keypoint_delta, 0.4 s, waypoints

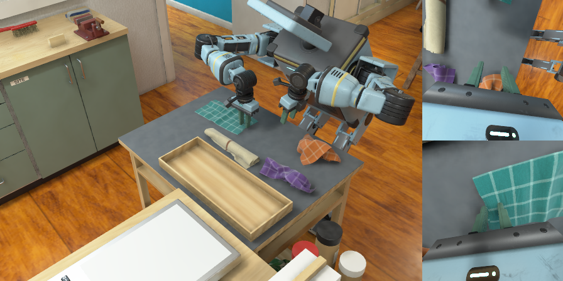R 82 1025 1414, -1 100 2, -70 -3 71, 23. L 239 919 1289, -16 97 20, 77 -1 64, 40. Base. Camera 1890, -4 62 79, 100 6 0

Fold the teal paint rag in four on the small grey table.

R496502504494500507508500493 L500500500
